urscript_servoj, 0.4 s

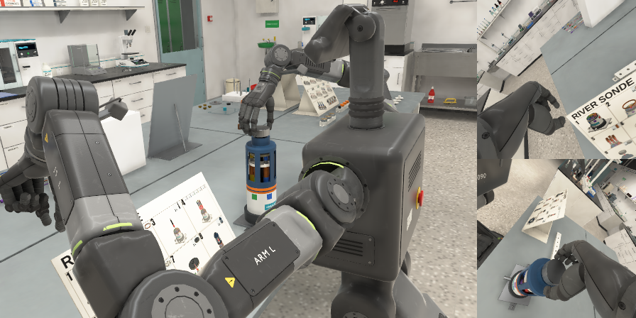R joints 132 69 -106 108 133 -77 -41, 379 -249 305, 0 0 -100, 17 99 0, 63, tips 15 8 125, 21 85 126, 4 86 126, -12 86 122, -27 88 109. L joints 142 89 -100 111 90 -90 22, 382 439 333, 0 0 -100, -100 0 0, 9, tips 15 -30 124, 15 -65 125, 6 -43 74, -10 -40 66, -22 -39 60. Torso joints 261. Base. Camera -161 747 626, 50 -80 -34, -85 -52 -3
servoj([2.3099, 1.2055, -1.8584, 1.8769, 2.3214, -1.3366, -0.7196]) # right
rq_move(88) # right
set_thumb([0.015, 0.008, 0.125]) # right
set_index([0.021, 0.085, 0.126]) # right
set_middle([0.004, 0.086, 0.126]) # right
set_ring([-0.012, 0.086, 0.122]) # right
set_little([-0.027, 0.088, 0.109]) # right
servoj([2.4698, 1.5537, -1.7511, 1.9425, 1.5772, -1.5773, 0.3879]) # left
rq_move(230) # left
set_thumb([0.015, -0.030, 0.124]) # left
set_index([0.015, -0.065, 0.125]) # left
set_middle([0.006, -0.043, 0.074]) # left
set_ring([-0.010, -0.040, 0.066]) # left
set_little([-0.022, -0.039, 0.060]) # left
set_torso([0.261])
set_base([0.000, 0.000, 0.0000])

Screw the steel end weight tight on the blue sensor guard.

servoj([2.1486, 0.9549, -1.7857, 1.5934, 2.5262, -1.7723, -1.5101]) # right
set_index([0.021, 0.086, 0.126]) # right
set_thumb([0.016, -0.030, 0.124]) # left
set_middle([0.006, -0.044, 0.074]) # left
set_little([-0.021, -0.039, 0.060]) # left
set_base([0.000, 0.000, -0.0002])
